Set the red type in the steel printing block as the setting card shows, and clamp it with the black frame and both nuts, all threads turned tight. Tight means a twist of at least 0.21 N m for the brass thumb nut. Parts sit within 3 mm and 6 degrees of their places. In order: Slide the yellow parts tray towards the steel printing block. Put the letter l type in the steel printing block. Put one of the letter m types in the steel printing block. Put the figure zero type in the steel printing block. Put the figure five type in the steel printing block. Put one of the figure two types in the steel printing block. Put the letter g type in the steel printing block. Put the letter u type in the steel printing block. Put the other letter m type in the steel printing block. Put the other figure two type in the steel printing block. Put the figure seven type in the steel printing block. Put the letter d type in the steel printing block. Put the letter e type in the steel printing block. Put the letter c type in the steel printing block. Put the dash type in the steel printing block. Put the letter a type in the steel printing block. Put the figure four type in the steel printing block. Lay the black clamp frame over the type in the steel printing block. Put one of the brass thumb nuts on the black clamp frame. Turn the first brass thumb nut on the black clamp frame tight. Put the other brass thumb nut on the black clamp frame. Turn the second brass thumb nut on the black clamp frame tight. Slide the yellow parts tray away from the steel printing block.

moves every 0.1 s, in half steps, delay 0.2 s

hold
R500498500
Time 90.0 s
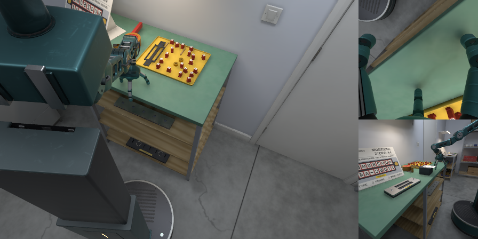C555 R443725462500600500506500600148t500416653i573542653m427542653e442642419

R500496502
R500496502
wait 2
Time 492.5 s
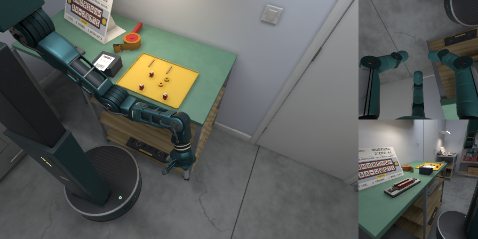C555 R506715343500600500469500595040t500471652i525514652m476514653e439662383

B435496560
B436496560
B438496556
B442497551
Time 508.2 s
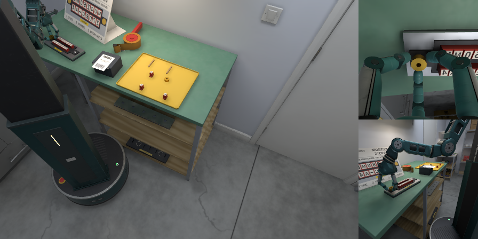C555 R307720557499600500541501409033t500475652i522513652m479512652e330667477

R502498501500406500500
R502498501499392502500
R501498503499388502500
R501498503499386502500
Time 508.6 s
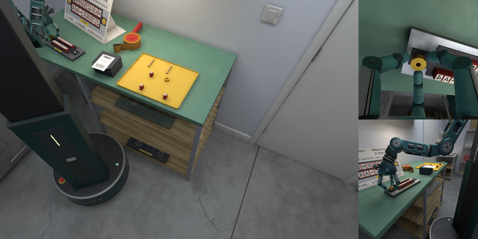C555 R307720557501600500586499450036t500474652i523513652m477513652e332664483

R499498502500384500500
R499500502500384500500
R499500502497386501500m499500500
R500498500498388499500
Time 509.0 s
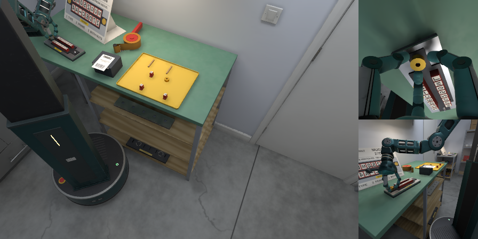C555 R307720557501600501597499524036t500474652i523513652m477513652e332654497

R498496499500400500500m499500500
R499498497497442501500m499501501
R500498500498482499500
R500500500500498500500
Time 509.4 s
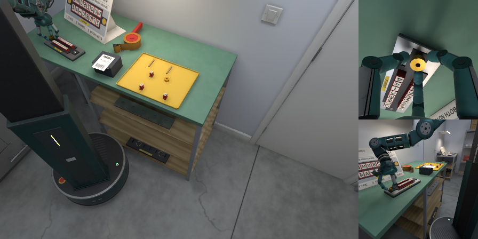C555 R307720557500600500554500584036t500474652i523513652m477513652e327640511

hold
hold
Rt500502500i497499500m503499500
Rt500504500i496498500m504498500
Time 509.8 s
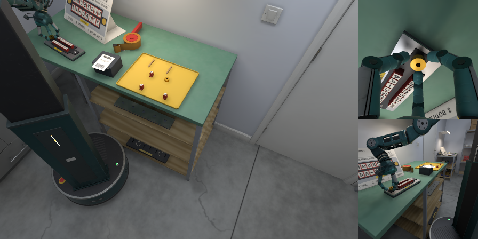C555 R307720557499600500551500586037t500474652i523513652m477513652e327639511

Ri496498500m504498500
Rt500504500i496498500m504498500
Rt500504500i496498500m504498500
Rt500499500i499499499m501499499
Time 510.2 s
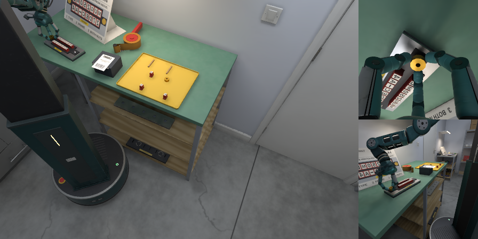C555 R307720557500600500551500586028t500478652i519511652m481511652e327639511

Rt500505498i493496496m508496496
Rt500510495i487492493m513492493
R500500500500510500500t500512495i484491492m516491492
R500500500501550498500m516491492
R500500500501590498500t500511495i485491492m516491491
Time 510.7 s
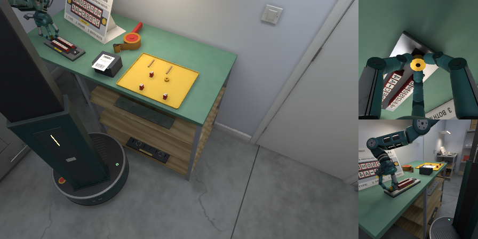C555 R307720557500600500554500584022t500481651i516509651m483510651e327640511

R500498500502608501500t500512494i484491491m517490490
R500500500502614501500
R500500500500616500500
R500498500499616502500
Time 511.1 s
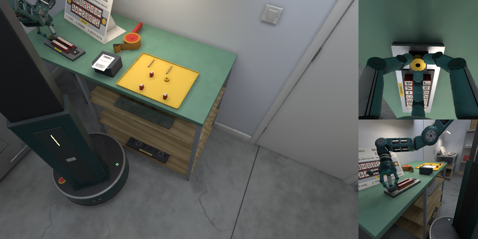C555 R307720557501600500597499524022t500481651i516509651m483510651e332656496

R501500498502614501500
R499500497503612499500
R498498499500610500500
R498498499500604500500
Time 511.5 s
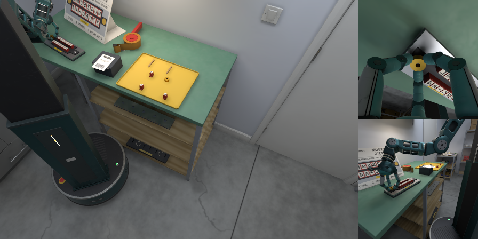C555 R307720557501600500581499441022t500481651i516509651m483510651e332665482

R498498499502568501500
R497498501502526501500
R497498501501506498500
hold
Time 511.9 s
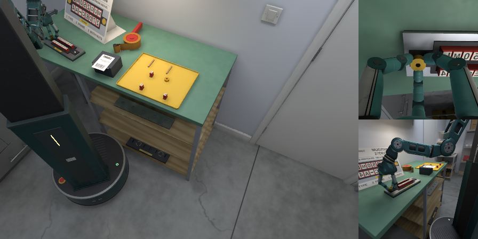C555 R307720557499600500541500409022t500481651i516509651m483510651e331667477

hold
Rt500510495i486492492m515492492
Rt500504498i494497497m506496497
Rt500499500i500500501m499500500
Rt500499500i501500500
Rt500498500i501500500m499501500
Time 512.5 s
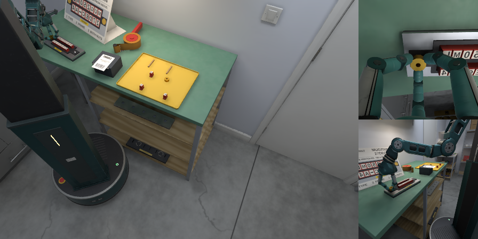C555 R307720557500600500541500409024t500480651i517510652m482510652e330667477

Rt500498500i501501499m499501500
Rt500497500i501501499m498501500
hold
Rt500499500
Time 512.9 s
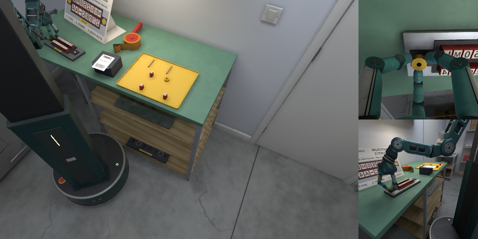C555 R307720557500600500541500409030t500477651i520511652m480512652e330667477

hold
R501500498500496500500i501500500
R501500498500464500500t500499500i502501500m498501500
R503502499498424499500t500498501i503501501
R502500501498398499500t500497501
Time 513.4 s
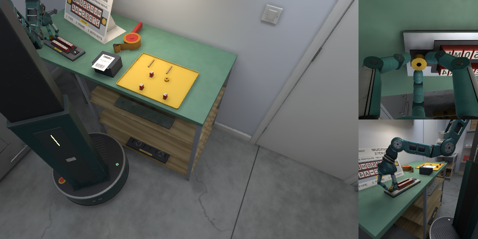C555 R307720557500600500551500414031t500476651i521512651m479512652e331667477

R501500503499388502500m499501501
R501500503499386502500
R499498502499386502500
R497498501499386502500
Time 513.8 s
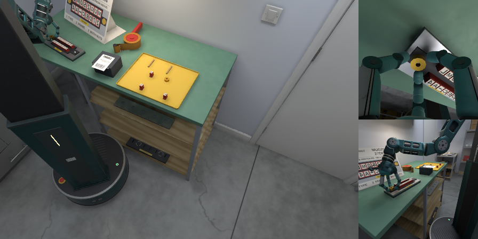C555 R307720557501600500598499478036t500474652i522513652m477513653e333661487

R500500500500386500500
R500500500500386500500
R499498502498388499500
R500498500498416499500
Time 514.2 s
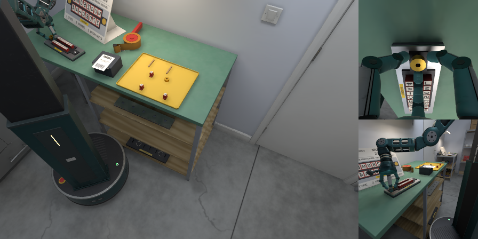C555 R307720557500600501580500560035t500473652i522513652m478513652e330649503

R501498498497460501500
hold
hold
hold
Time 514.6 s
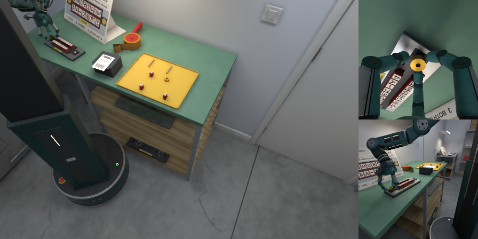C555 R307720557499600499551501586036t500473652i522513652m477513653e327639511

Rt500504500i496498500m505497500
hold
R499500502t500504500i496498500m505497499
Rt500504500i496498500m504498499
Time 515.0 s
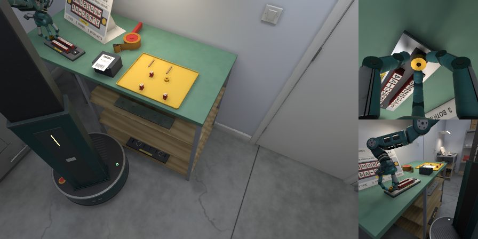C555 R307720557500600499551501586030t500476652i520512652m481511653e327639511

Rt500504500m501500500
Rt500502499i496498498m505497498
Rt500505497i491495495m511494495
Rt500508496i488493493m514492493
R500500500500524500500
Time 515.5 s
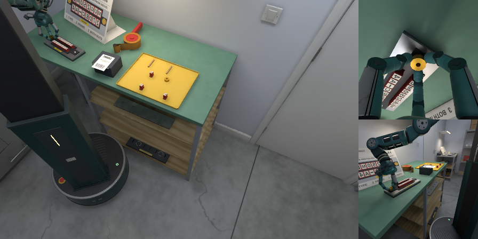C555 R307720557500600500551501586024t500480652i517510652m483510652e327639511

R499500502501568498500
R500500500503600499500
R500500500502612501500t500509496i488493494m515491492
R500500500499614502500t500511495i486492493m517490491
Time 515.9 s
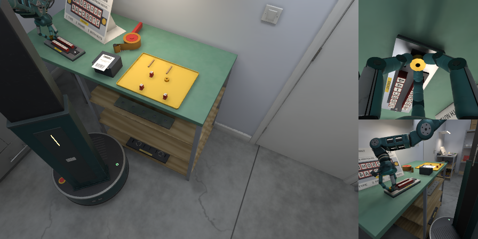C555 R307720557501600500583499555023t500480651i516509651m483510652e330650503

R500500500500614500500t500512494i484491491m518489489
R500500500502614501500
R500498500502614501500
R500498500501612498500
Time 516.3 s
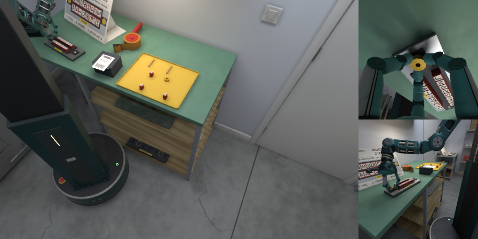C555 R307720557500600499596500472022t500481651i516509651m483510652e333662487

R500498500501608498500
R498498499502594501500
R497498501504552502500
R499498502502516501500
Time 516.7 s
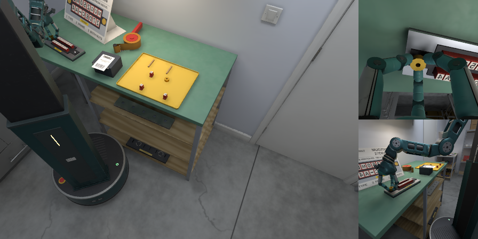C555 R307720557500600499547499412022t500481651i516509651m484509652e331666477

hold
Rt500511495i485491492m517490490
Rt500506498i491495496m510494495
Rt500501499i498499499m503498499
Rt500499500i501500500m499500500
